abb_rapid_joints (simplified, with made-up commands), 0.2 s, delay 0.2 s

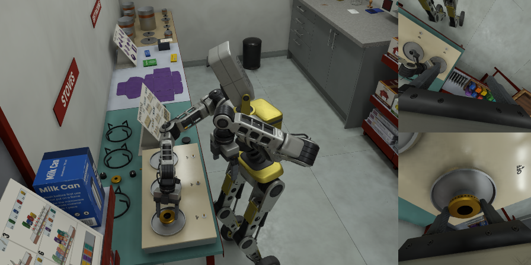R joints 74 1 -81 71 65 -71 19, 512 113 120, 24 29 -93, -77 64 0, 71. L joints 162 54 -124 94 -49 115 -143, 330 310 490, 0 0 -100, 0 100 0, 110. Torso joints 432. Base. Camera 750 1030 1285, -33 -72 -61, -88 46 -6
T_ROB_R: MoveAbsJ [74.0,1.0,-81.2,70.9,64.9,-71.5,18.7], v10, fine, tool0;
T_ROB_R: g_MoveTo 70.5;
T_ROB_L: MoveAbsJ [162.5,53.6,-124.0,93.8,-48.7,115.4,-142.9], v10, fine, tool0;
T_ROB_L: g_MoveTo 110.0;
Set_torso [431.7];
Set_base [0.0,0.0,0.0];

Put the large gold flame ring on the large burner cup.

T_ROB_R: MoveAbsJ [73.9,1.0,-81.2,70.9,64.9,-71.4,18.7], v10, fine, tool0;
T_ROB_R: g_MoveTo 87.5;
